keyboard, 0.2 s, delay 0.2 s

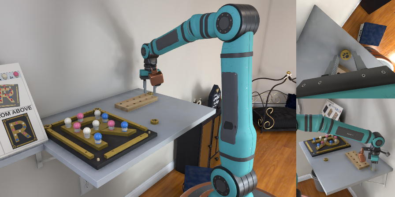R 13 413 1296, 0 100 0, 98 0 20, 44. Camera 437, 0 33 94, 100 -1 0

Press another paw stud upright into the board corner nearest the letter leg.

-
